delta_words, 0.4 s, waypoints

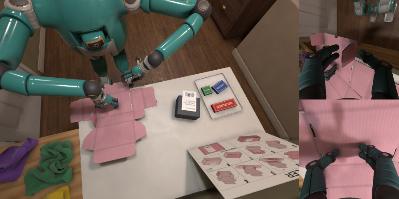R -232 731 236, 1 100 1, 98 -1 19, 48, tips 0 -33 146, 12 32 147, -12 32 147. L -124 700 392, -64 76 -5, 74 64 22, 48, tips 0 33 146, 12 -32 147, -12 -32 147. Base. Camera 751, 0 93 36, 100 0 0

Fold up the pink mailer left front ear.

R left 1 down 11 tipaway 1 tipright 1 close 2t500501500i500500500m500500500 L left 13 down 38 near 4 tipnear 3 ccw 1 tipleft 11 close 1t500500500i500500500m500500501
